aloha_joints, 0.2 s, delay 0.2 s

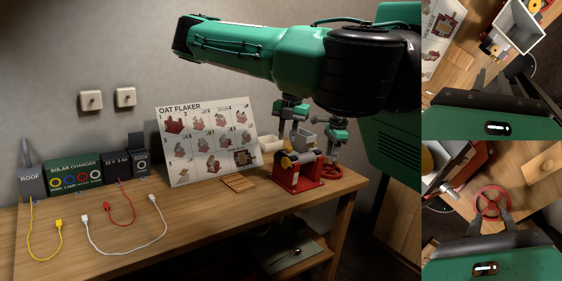R joints 76 41 -105 94 -103 67 -16, 577 -223 929, -1 0 -100, 95 -30 -1, 46. L joints 93 23 -108 106 87 -72 -147, 518 41 1061, 1 -1 -100, -76 -65 0, 29. Torso joints 811. Base. Camera -281 598 1447, 86 -31 -40, -32 -95 3
[1.619, 0.405, -1.893, 1.845, 1.519, -1.259, -2.562, 0.26, 1.319, 0.714, -1.825, 1.640, -1.802, 1.174, -0.271, 0.42, 0.811, 0.000, 0.000, 0.000]

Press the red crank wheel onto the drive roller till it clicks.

[1.619, 0.405, -1.893, 1.845, 1.519, -1.259, -2.562, 0.26, 1.249, 0.681, -1.839, 1.563, -1.841, 1.110, -0.292, 0.42, 0.811, 0.000, 0.000, 0.000]
